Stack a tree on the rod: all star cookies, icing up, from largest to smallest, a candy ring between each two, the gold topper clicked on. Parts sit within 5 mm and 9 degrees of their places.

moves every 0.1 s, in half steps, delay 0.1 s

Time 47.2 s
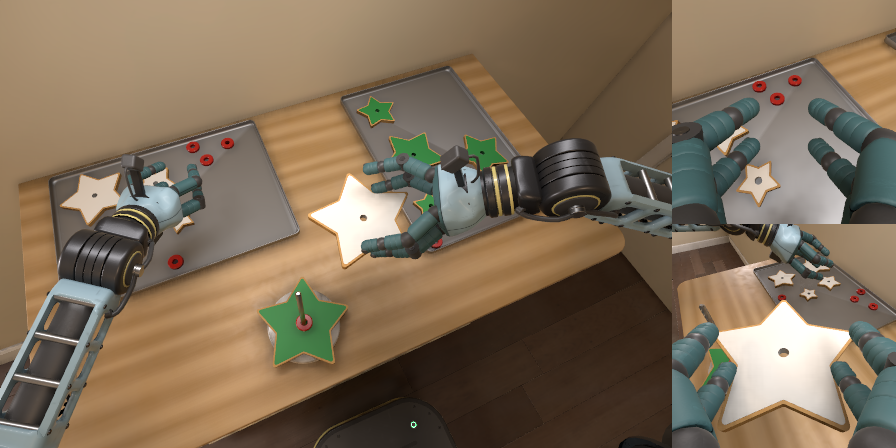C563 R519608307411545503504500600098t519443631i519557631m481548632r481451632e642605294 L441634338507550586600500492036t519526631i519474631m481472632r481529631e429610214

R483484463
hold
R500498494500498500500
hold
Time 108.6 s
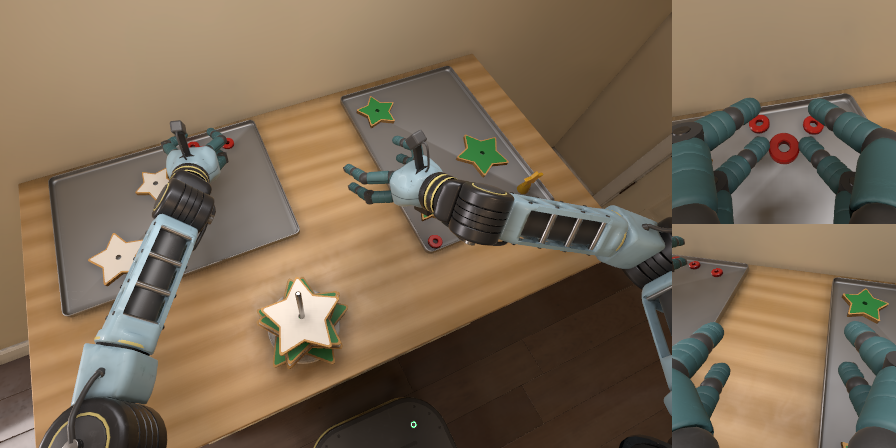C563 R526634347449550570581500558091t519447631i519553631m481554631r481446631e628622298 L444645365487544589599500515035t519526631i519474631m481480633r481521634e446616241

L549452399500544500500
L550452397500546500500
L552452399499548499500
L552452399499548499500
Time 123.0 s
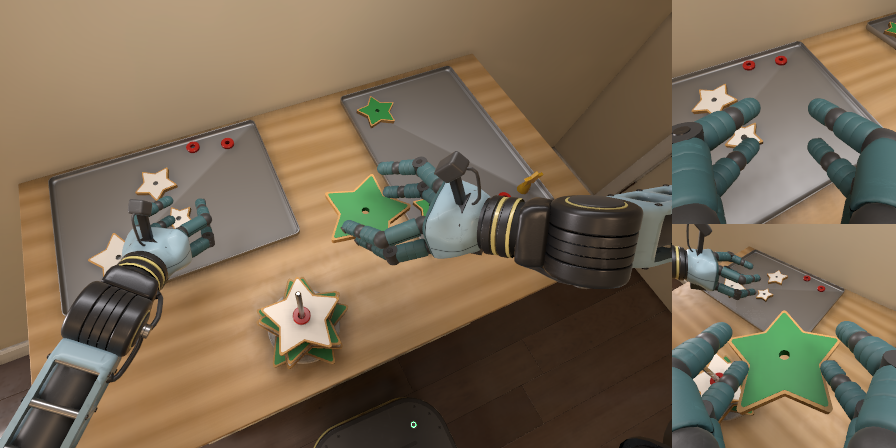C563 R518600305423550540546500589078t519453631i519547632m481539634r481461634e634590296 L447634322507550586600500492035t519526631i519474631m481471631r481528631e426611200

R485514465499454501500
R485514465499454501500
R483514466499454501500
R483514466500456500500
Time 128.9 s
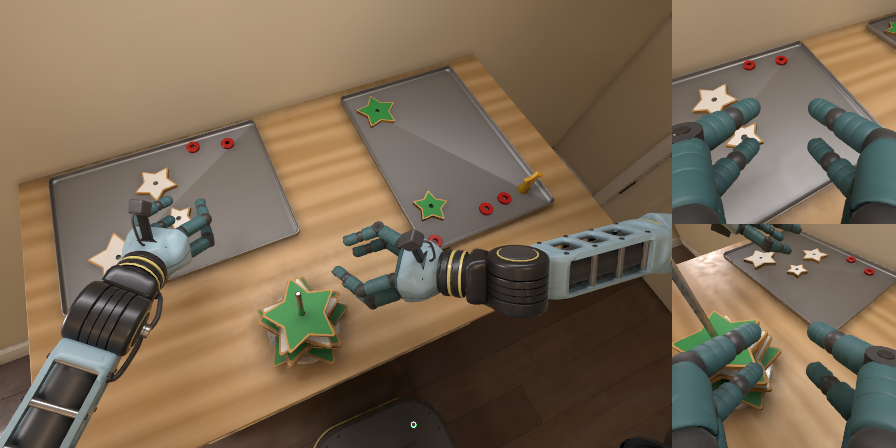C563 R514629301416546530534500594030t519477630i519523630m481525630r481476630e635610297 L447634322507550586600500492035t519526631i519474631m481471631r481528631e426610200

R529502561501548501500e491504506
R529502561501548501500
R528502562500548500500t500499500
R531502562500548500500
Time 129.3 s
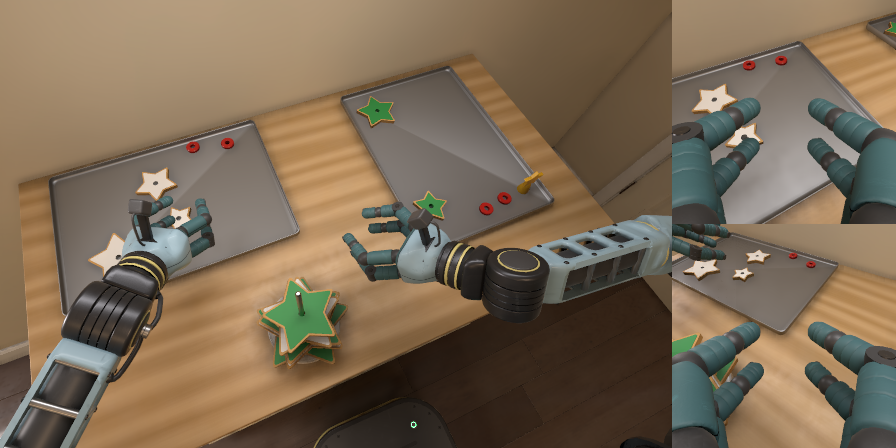C563 R519630312428545553560501580035t519475631i519526631m481525631r481475631e634612298 L447634322507550586600501492035t519526631i519474631m481471631r481528631e426611200

R529502561500548500500
R529504561501548499500
R529504561501548499500
R532504561503548500500
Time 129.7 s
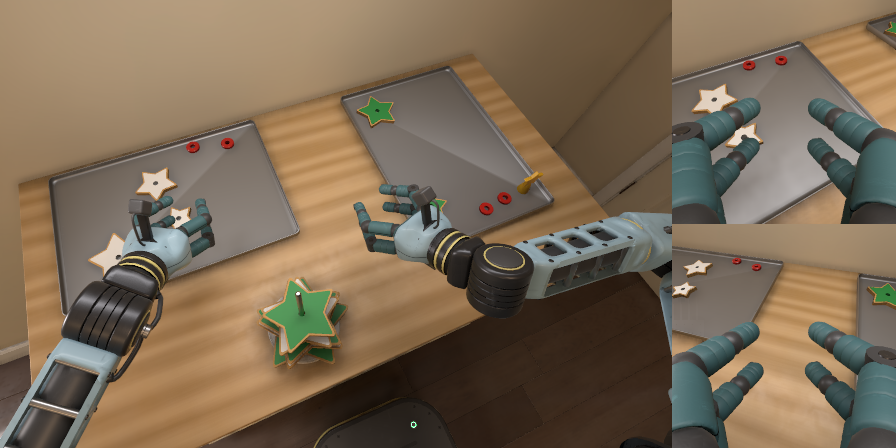C563 R524631324446545571580500560036t519474631i519526631m481526631r481474631e629613299 L447634322507550586600501492035t519526631i519474631m481471631r481528631e426611200

R535504558501548501500
R539506554500546500500
R545508551500548500500
R553512546501548499500e480484508
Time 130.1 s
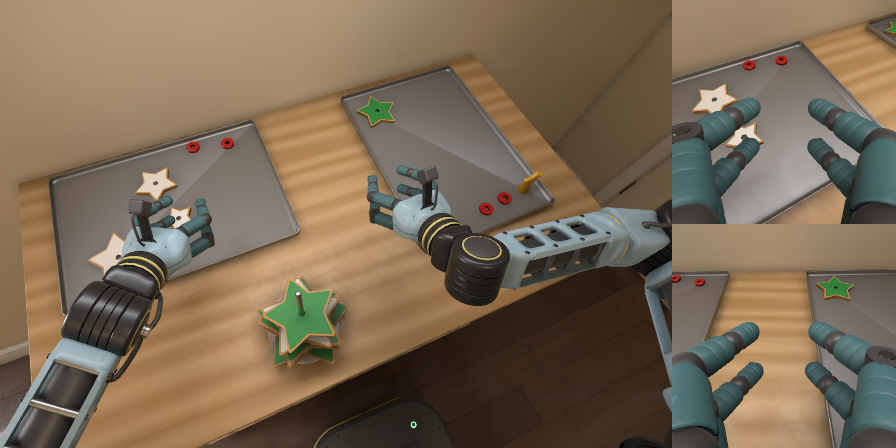C563 R531632335468545584594501535036t519474631i519526631m481526631r481474631e624614301 L447634322507550586600501492035t519526631i519474631m481471631r481528631e426611199

R562514540501548499500e487470507
R573518534501546499500e499462504
R586522528500546500500e508462500
R599526518500548500500e516458499
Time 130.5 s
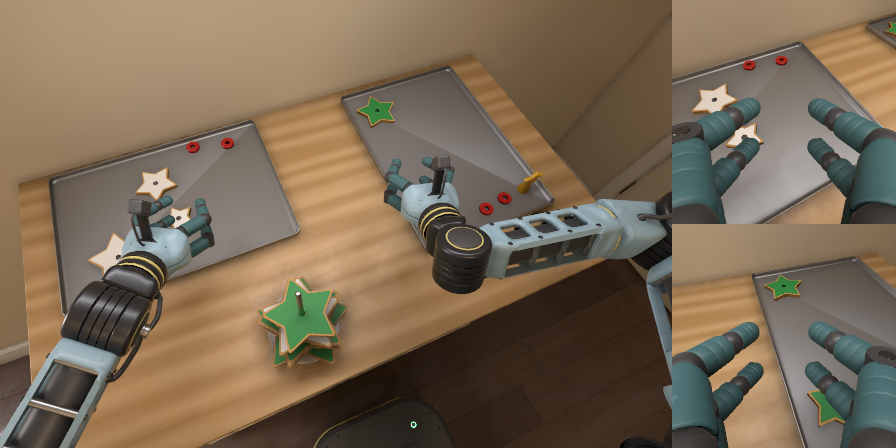C563 R542635343494544589600500507036t519474631i519526631m481526631r481474631e622610302 L447634322507550586600500492035t519526631i519474631m481471631r481528631e426610199

R609528511500548500500e523454495 Le500500503
R616532507500548500500e523454492
R619532507500548500500e528454489
R620534508499548499500e523458489
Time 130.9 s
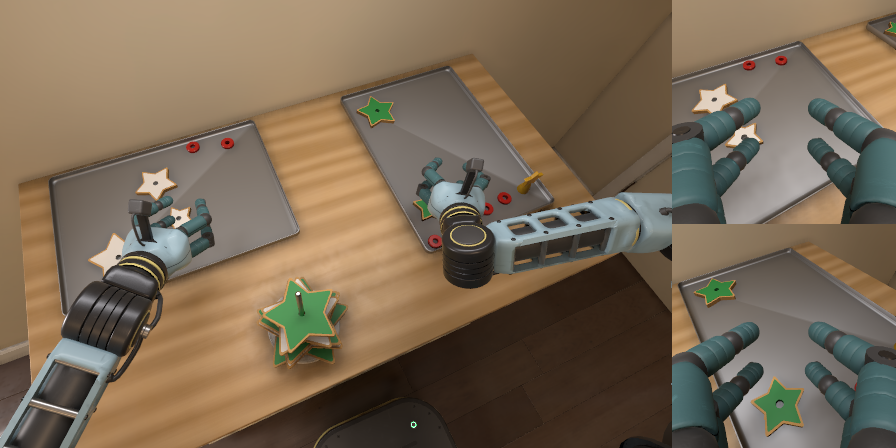C563 R562640345519544588598501478036t519474631i519526631m481526631r481474631e626603301 L447634322507550586600500492035t519526631i519474631m481471631r481528631e426610199

R620534508499548499500e524464487
R619532507499548499500e527480487
R615532505500546500500e530500487
R596528504499538499500
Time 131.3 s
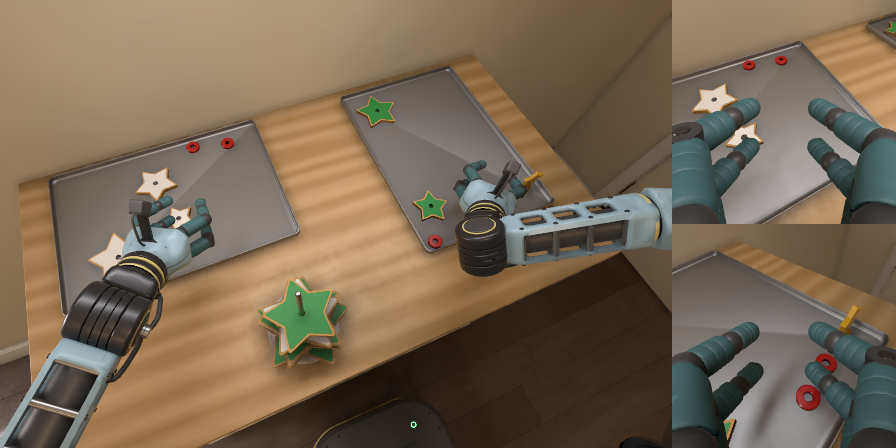C563 R584646347543544579588501452036t519474631i519526631m481526631r481474631e631596299 L447634322507550586600500492035t519526631i519474631m481471631r481528631e426610199

R574522503499530499500
R542512500
R518504499500508500500
hold
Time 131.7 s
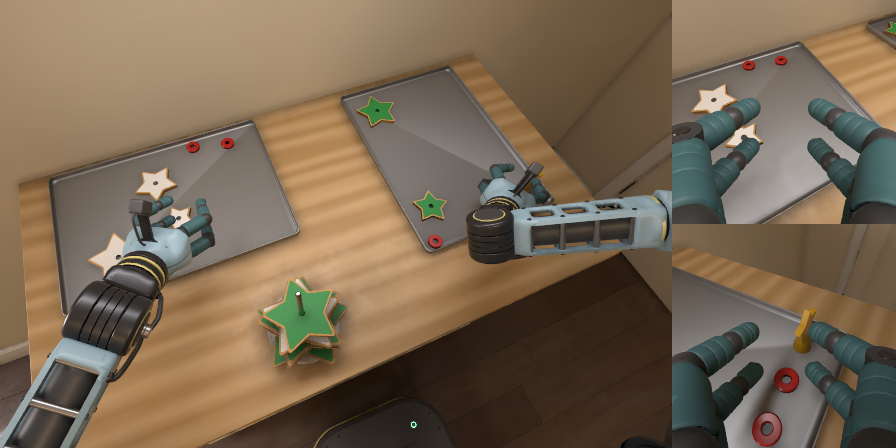C563 R596649348556544571579500438036t519474631i519526631m481526631r481474631e636598297 L447634322507550586600501492035t519526631i519474631m481471631r481528631e426610199

hold
hold
R504516501
R507530504
R508540506
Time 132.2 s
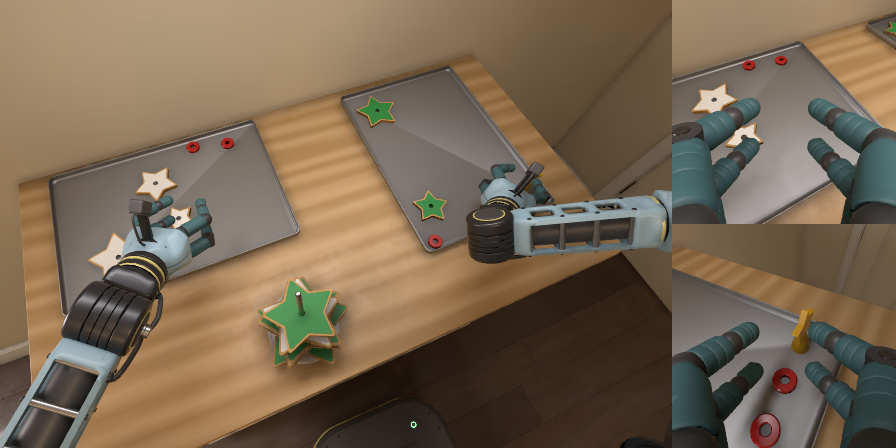C563 R596650348556544570578500438036t519474631i519526631m481526631r481474631e636598297 L447634322507550586600501492035t519526631i519474631m481471631r481528631e426610199

R507538504
R506532503
R503526500
R501516499
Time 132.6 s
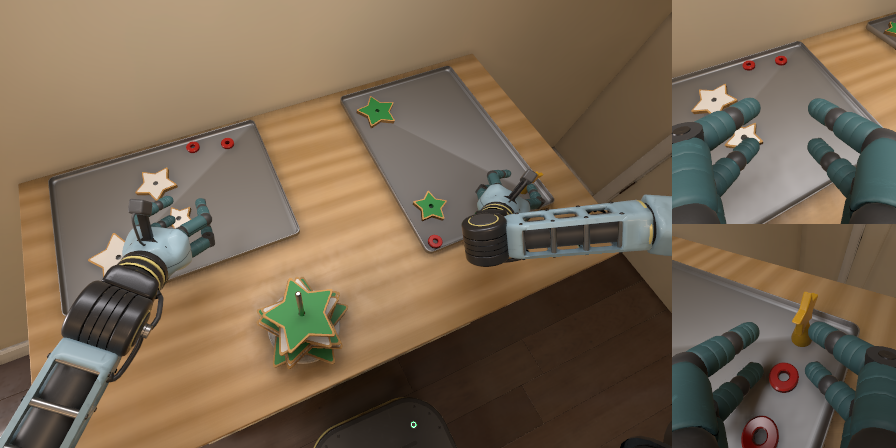C563 R597657349556544570578500437036t519474631i519526631m481526631r481474631e635601297 L447634322507550586600501492035t519526631i519474631m481471631r481528631e426610199

hold
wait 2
R501498499
R501496499
hold
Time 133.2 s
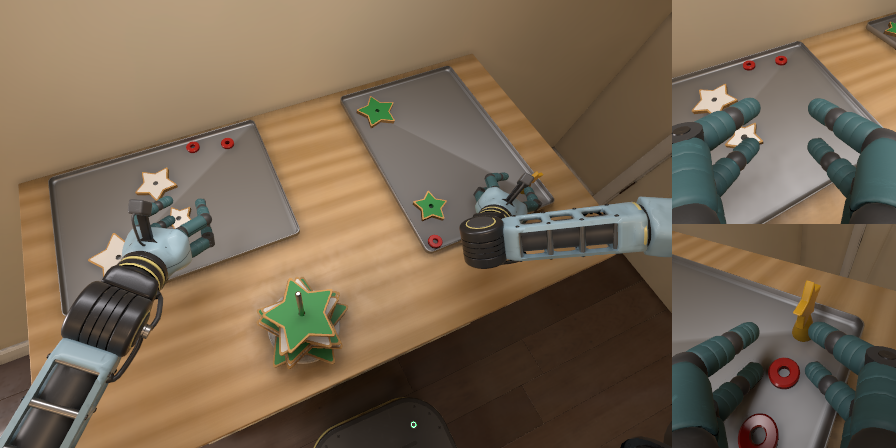C563 R597659349556544570578500438036t519474631i519526631m481526631r481474631e635602298 L447634322507550586600501492035t519526631i519474631m481471631r481528631e426610199

hold
hold
Rm500495500r500505500
Rm500497501r500503501
Rm500497501r500503501
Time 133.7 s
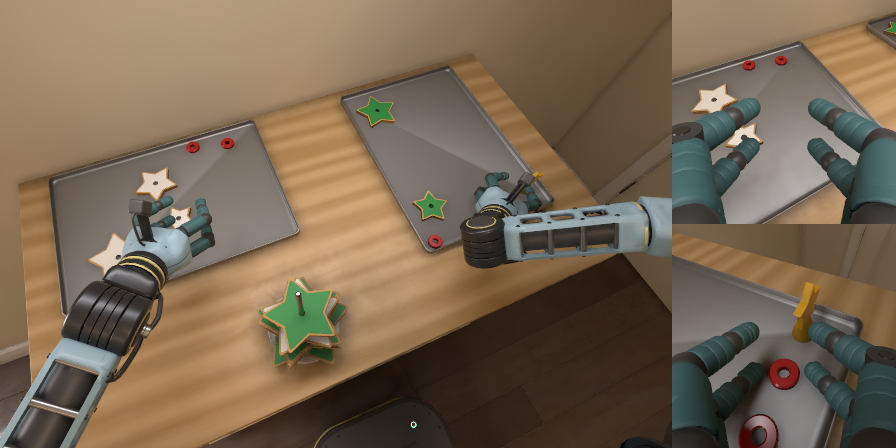C563 R597658349556544570578500438036t519474631i519526631m481524631r481476631e635602297 L447634322507550586600501492035t519526631i519474631m481471631r481528631e426610199

Rm500497501r500503501
Rm500496501r500504501
Rm500495500r500504500
Rm500495500r500505500
Rm500494499r500506500
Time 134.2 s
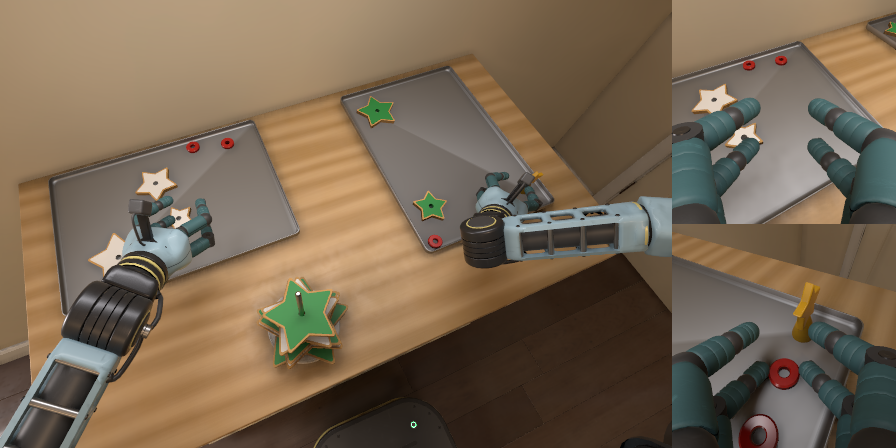C563 R597658349556544570578500438036t519474631i519526631m481520633r481480633e635602297 L447634322507550586600501492035t519526631i519474631m481471631r481528631e426610199

Rm500494499
Rr500505499
hold
hold
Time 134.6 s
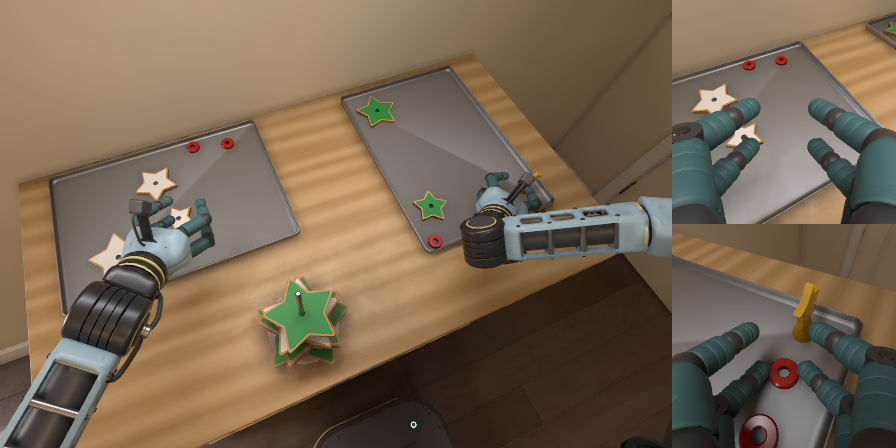C563 R597658349556544570578500438036t519474631i519526631m481519633r481481633e635602297 L447634322507550586600501492035t519526631i519474631m481471631r481528631e426610199

R501476499
R500452497
R490432490500494500500
R476422481499488501500
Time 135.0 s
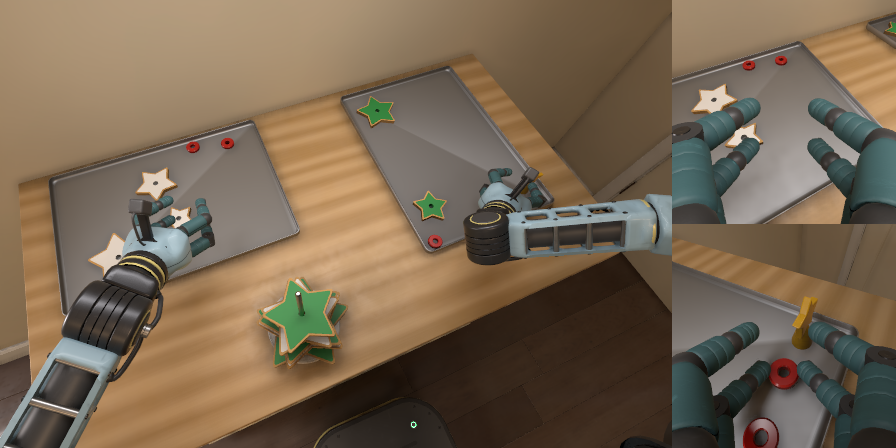C563 R597653349556544570578500438036t519474631i519526631m481517633r481482633e636601297 L447634322507550586600501492035t519526631i519474631m481471631r481528631e426610199

R454422467497478503500
R434428456496468504500e496464496
R447452463497474503500
hold
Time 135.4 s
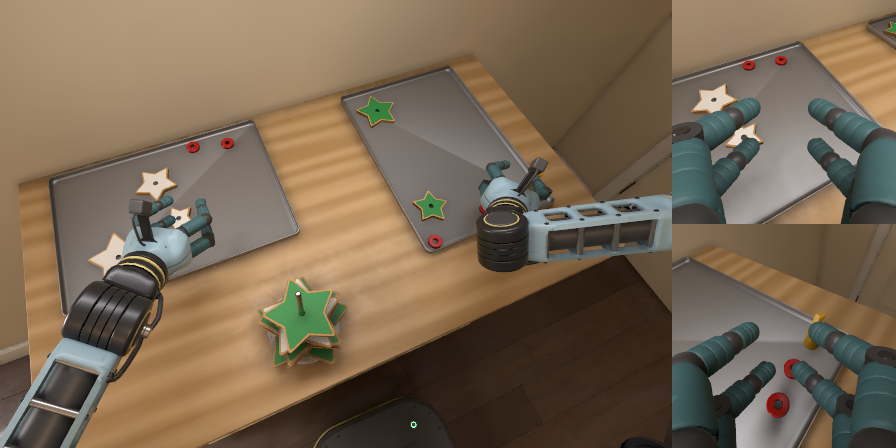C563 R588640343544547577587501450036t519474631i519526631m481514632r481485632e638595295 L447634322507550586600501492035t519526631i519474631m481471631r481528631e426610199

hold
R501498499
hold
Rt500502500i500498500m500505500r500495500
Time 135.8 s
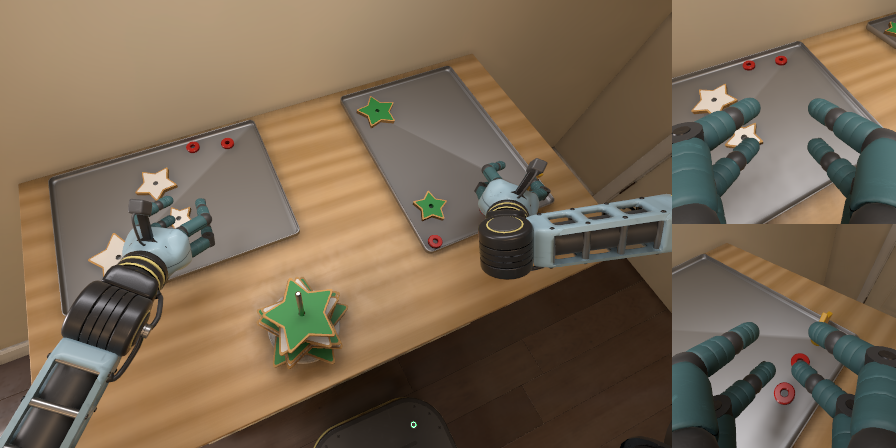C563 R586639342541547578588501453036t519474631i519526631m481514632r481485632e637593295 L447634322507550586600501492035t519526631i519474631m481471631r481528631e426610200

R504502501500504500500t500500499i500499500m500512499r500489499
R508506506499510501500t500499500i500500501e490492504
R515512510496520501500t500499500i500501500e480488508
R523514514493528504500e473490510
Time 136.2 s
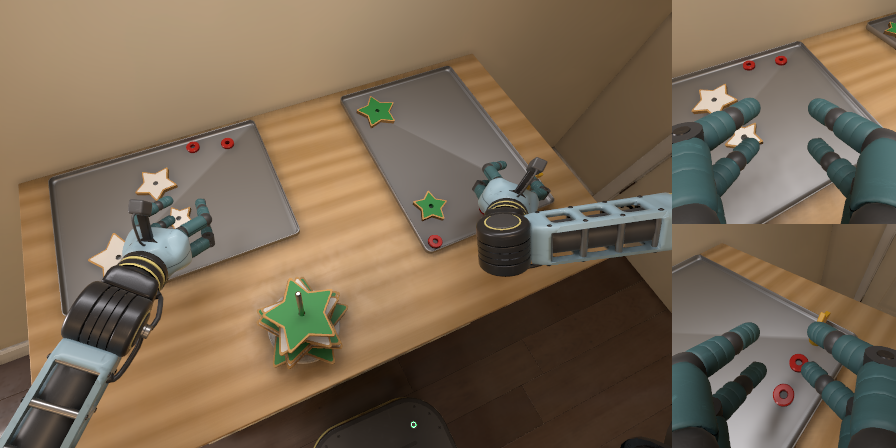C563 R587640343544547576586501450036t519474631i519526631m481524631r481476631e637593296 L447634322507550586600501492035t519526631i519474631m481471631r481528631e426610199

R525516517493534504500
R528516520494538506500
R528518520494538506500
R528518517493536507500e476498510
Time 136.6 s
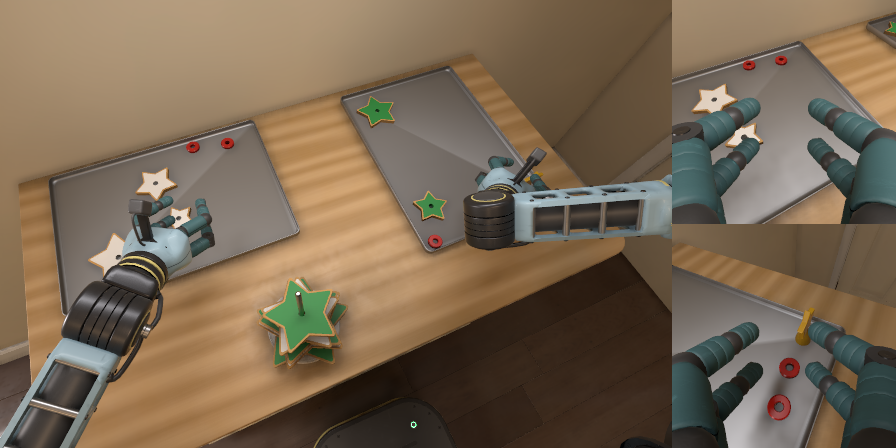C563 R592643346558552563574500432036t519474631i519526631m481526631r481474631e633592297 L447634322507550586600501492035t519526631i519474631m481471631r481528631e426610199

R523514514494530506500e479490507
R518510510496522504500
R511506506500514503500
hold
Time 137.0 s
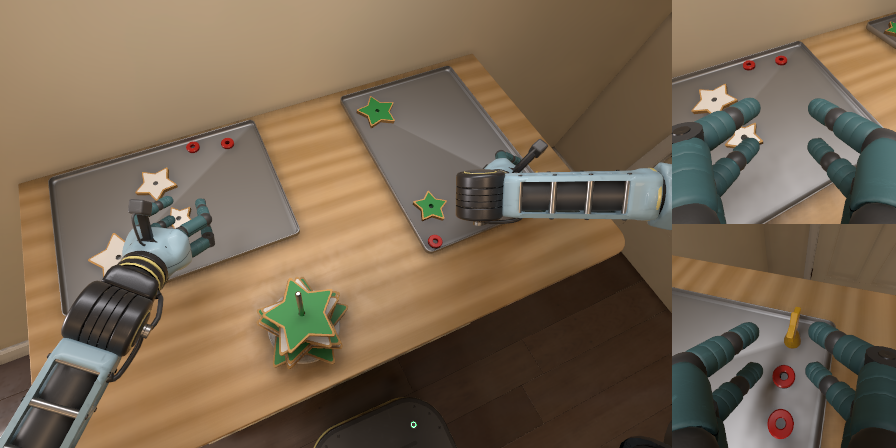C563 R596645348566555550561500421036t519474631i519526631m481526631r481474631e629592299 L447634322507550586600501492035t519526631i519474631m481471631r481528631e426610199

hold
hold
R504518501
R508540503
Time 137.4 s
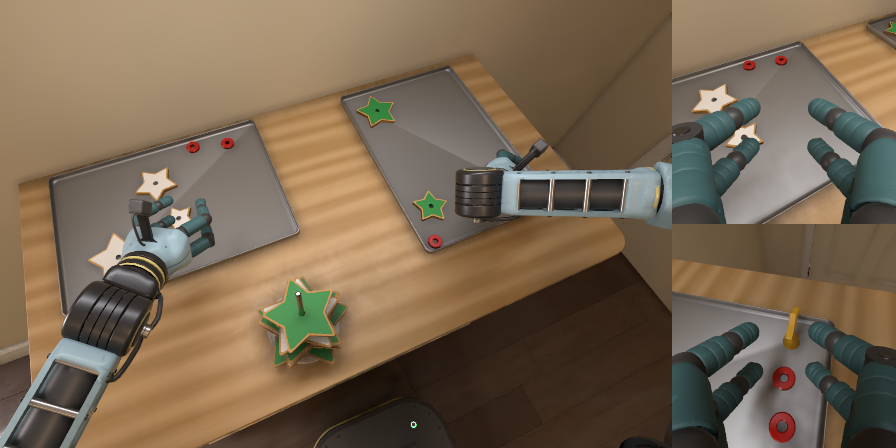C563 R596646349567556550559501419036t519474631i519526631m481526631r481474631e629592299 L447634322507550586600501492035t519526631i519474631m481471631r481528631e426610199

R511554506
R510556504
R506546503
R503536500
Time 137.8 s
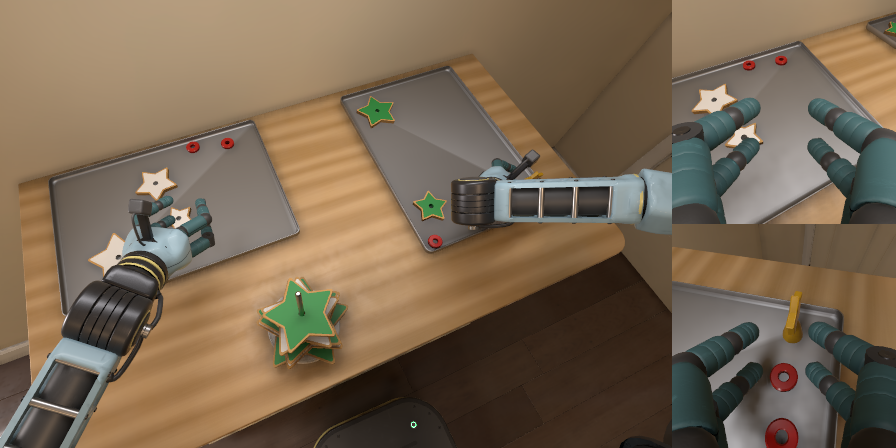C563 R597655350567555549559500419036t519474631i519526631m481526631r481474631e628595300 L447634322507550586600501492035t519526631i519474631m481471631r481528631e426610199

R501520499
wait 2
R503500497
hold
Rm500495500r500505500
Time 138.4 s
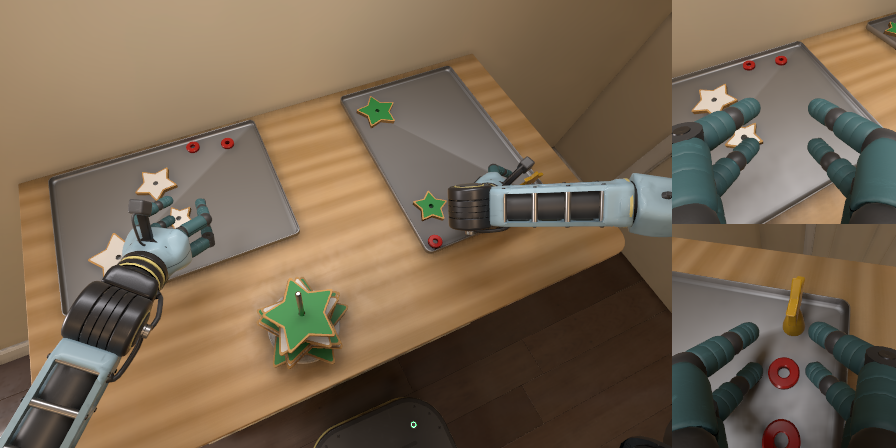C563 R598659350567556550559501420036t519474631i519526631m481526631r481474631e628597300 L447634322507550586600501492035t519526631i519474631m481471631r481528631e426610199

Rm500497501r500503501
Rm500497501r500503501
Rm500497501r500503501
Rm500497501r500504501
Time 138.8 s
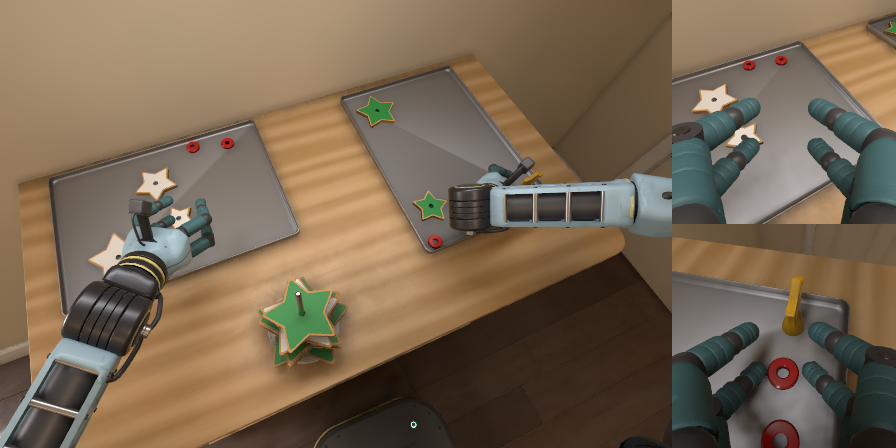C563 R598659350567556550559501420036t519474631i519526631m481523632r481477632e628597300 L447634322507550586600501492035t519526631i519474631m481471631r481528631e426610199

Rm500496500r500504500
Rm500495500r500505500
Rr500505500
Rm500496500
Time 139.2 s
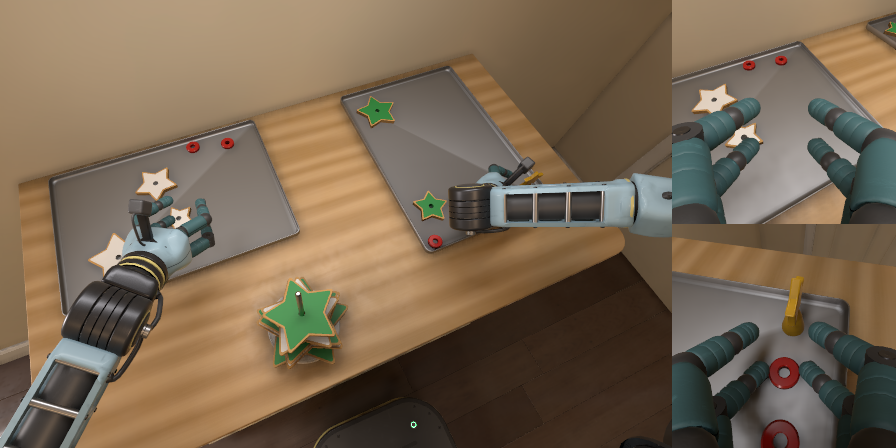C563 R598659350567556550559501420036t519474631i519526631m481520633r481480633e628597300 L447634322507550586600501492035t519526631i519474631m481471631r481528631e426610199

Rr500505499
hold
hold
R501476499
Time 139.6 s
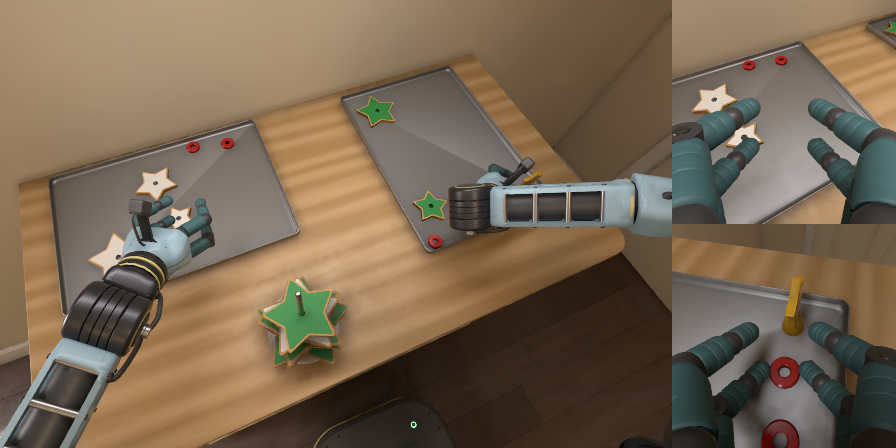C563 R598659350567556550559501420036t519474631i519526631m481520633r481480633e628597300 L447634322507550586600501492035t519526631i519474631m481471631r481528631e426610199

R499450496500498500500
R486430489500492500500
R470426479499484501500
R449434466497472503500
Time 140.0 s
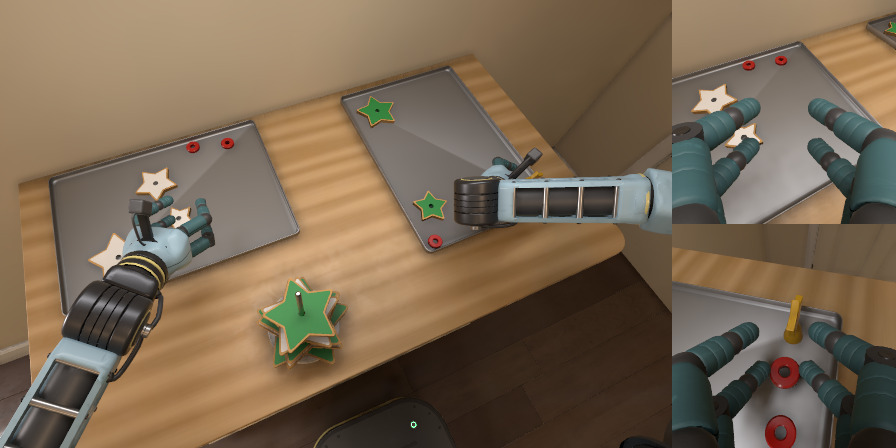C563 R596650349565556551562501421036t519474631i519526631m481521633r481481633e629595299 L447634322507550586600501492035t519526631i519474631m481471631r481528631e426610199

R431444453496464504500
R421452446496458504500
R416454443496456504500e480460497
R414456444493454504500e476444493
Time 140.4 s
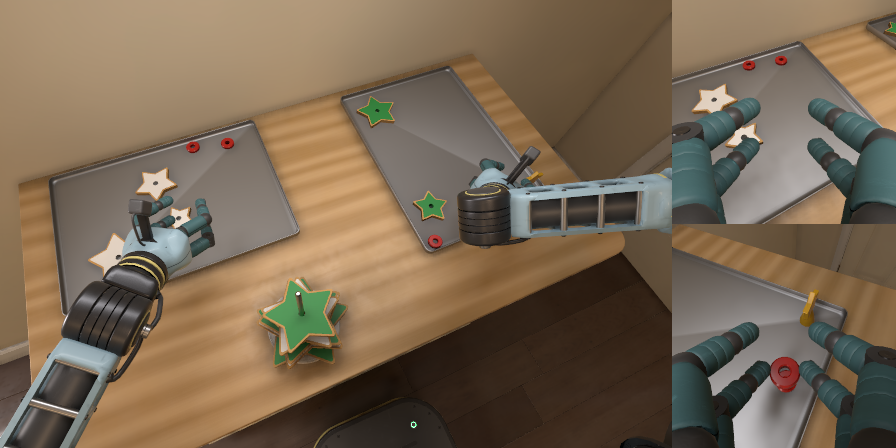C563 R584640341551559563578501437036t519474631i519526631m481521633r481481633e630590298 L447634322507550586600500492035t519526631i519474631m481471631r481528631e426610199

R414454444493454504500
R416456443493454504500
R416456443493454504500
R414456444491454503500
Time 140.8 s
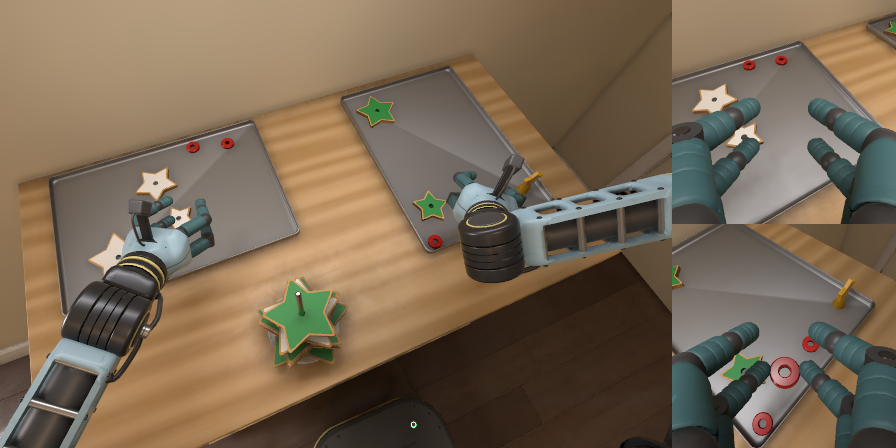C563 R570633333533561572591501458036t519474631i519526631m481521633r481481633e626581297 L447634322507550586600500492035t519526631i519474631m481471631r481528631e426610199

R411456444493454501500
R411456444493454501500
R413456443493454501500
R413456443491452503500
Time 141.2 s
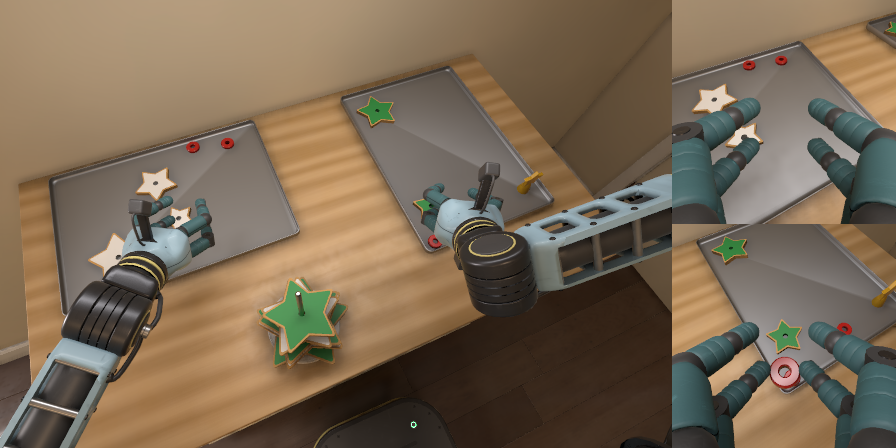C563 R552625322509565575599500488036t519474631i519526631m481521633r481481633e621577296 L447634322507550586600500492035t519526631i519474631m481471631r481528631e426610200

R414456444493452501500e472476494
R421460448494452500500e475478494
R428466453494454500500e482484496
R437472459497454500500e490500501
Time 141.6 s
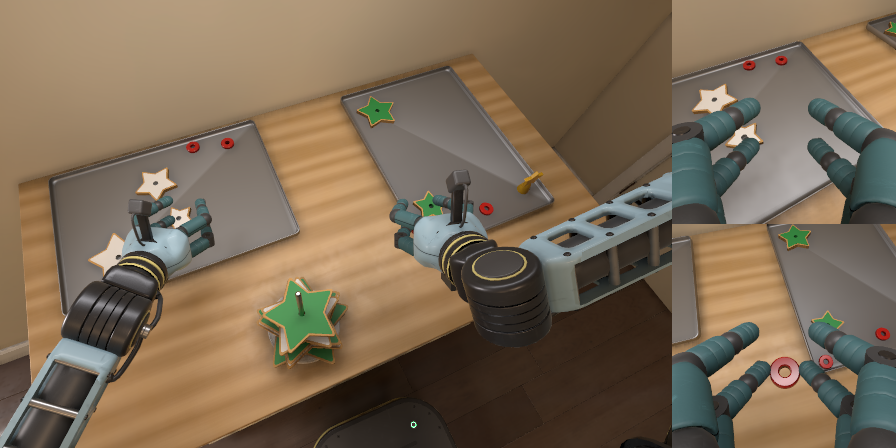C563 R536617312488568572599500517036t519474631i519526631m481520633r481481633e616572295 L447634322507550586600500492035t519526631i519474631m481471631r481528631e426610200

R442476464499452501500e497512506
R449480469501452501500
R454482470503452503500
R458484471504452504500
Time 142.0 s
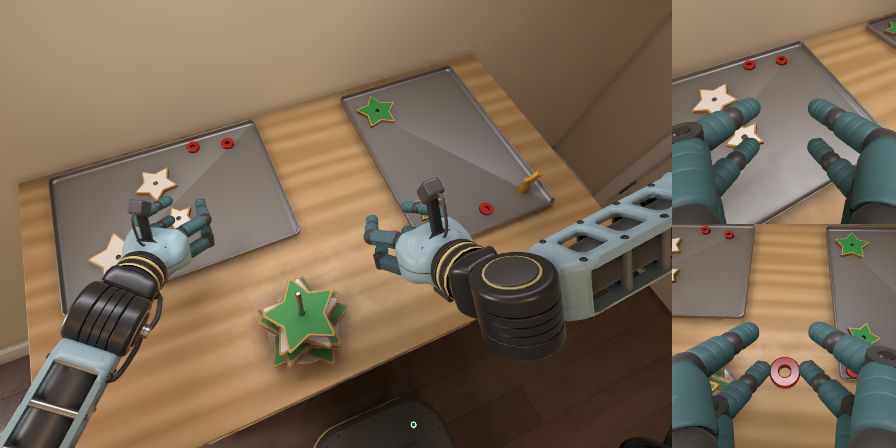C563 R525613306468569566590499544036t519474631i519526631m481520633r481481633e615573296 L447634322507550586600500492035t519526631i519474631m481471631r481528631e426610200

R461486471504454504500
R463486474503454506500
R468488476503454506500
R469490477503452506500
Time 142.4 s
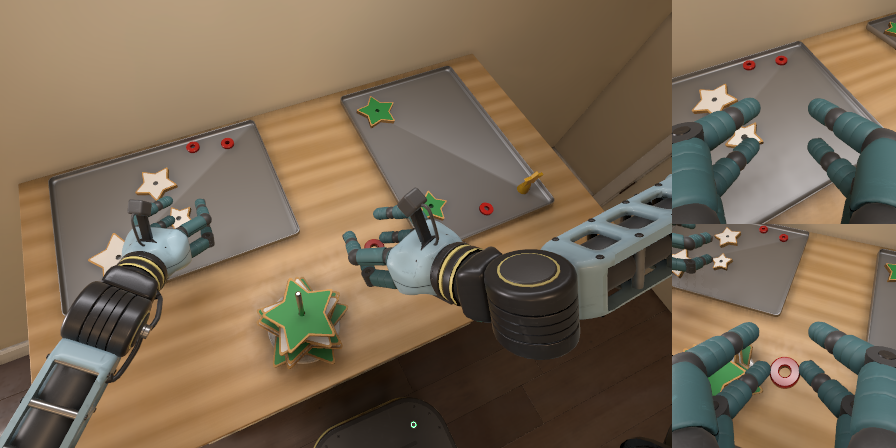C563 R517611300450566555574500567036t519474631i519526631m481520633r481481633e617575297 L447634322507550586600500492035t519526631i519474631m481471631r481528631e426610199

R470490479506454506500
R470490479504454507500
R470490479504454507500
R472492480503454506500
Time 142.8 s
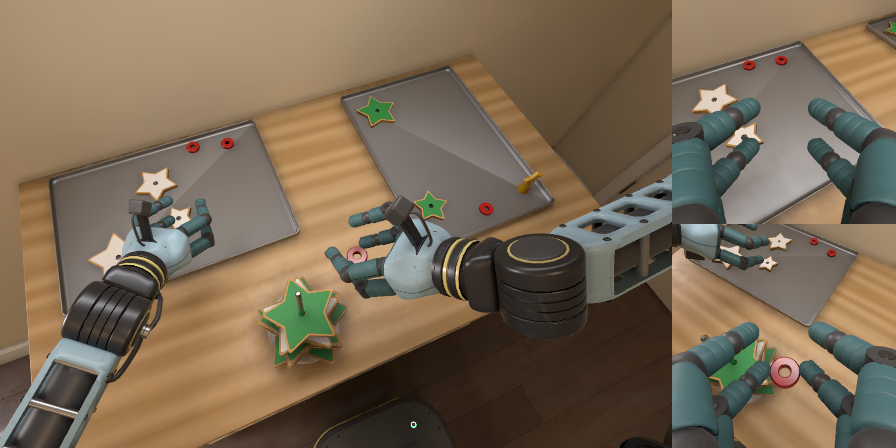C563 R511609296434563540552500585036t519474631i519526631m481520633r481481633e620579298 L447634322507550586600500492035t519526631i519474631m481471631r481528631e426610199

R472492480501454507500e513522504
R473492481501454507500
R475494480503454509500
R475492480501454510500
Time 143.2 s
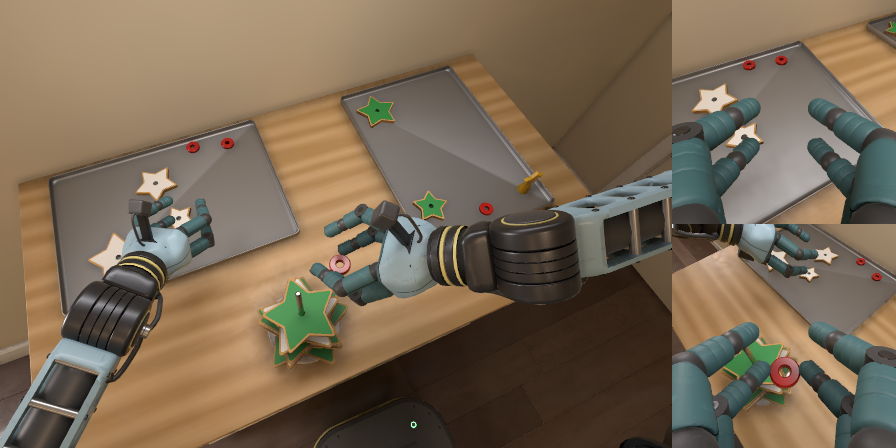C563 R506608292423560521526500597036t519474631i519526631m481520633r481481633e622583299 L447634322507550586600500492035t519526631i519474631m481471631r481528631e426610199

R476492481500456508500
R479494484500462506500
R483496489501472504500
R492498491500482503500
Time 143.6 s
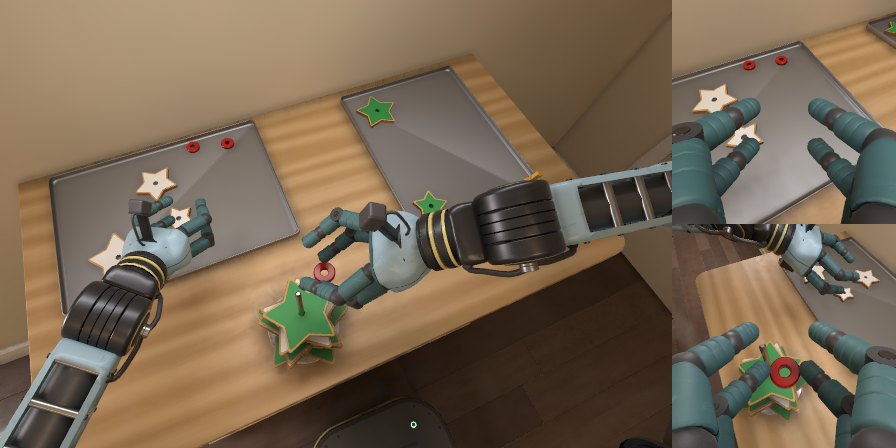C563 R501607289418557500501500600036t519474631i519526631m481520633r481481633e621588300 L447634322507550586600500492035t519526631i519474631m481471631r481528631e426610199

R499498496500492503500
hold
hold
hold
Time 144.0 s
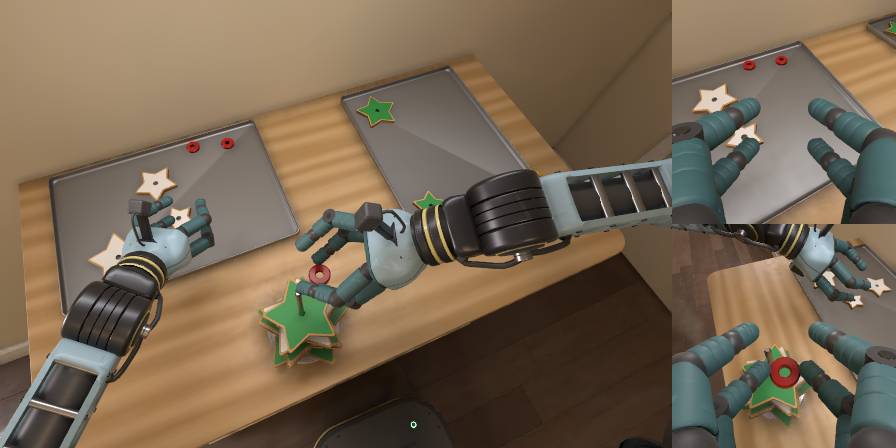C563 R500607288417556496495500600036t519474631i519526631m481520633r481481633e620590301 L447634322507550586600500492035t519526631i519474631m481471631r481528631e426610199

R485498484
R468498473501500499500
R462500470
R470504476
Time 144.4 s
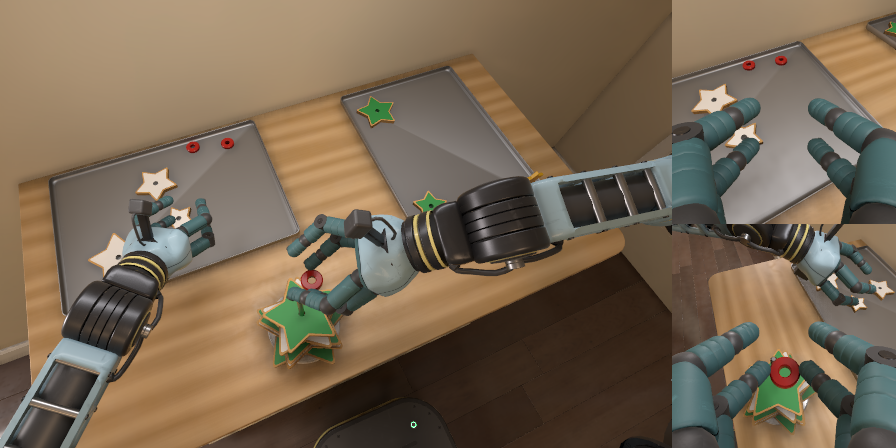C563 R497606286417556496495500600036t519474631i519526631m481520633r481481633e618589301 L447634322507550586600501492035t519526631i519474631m481471631r481528631e426610199

R485508484
R496512493
R503516497
R503520497e501504501
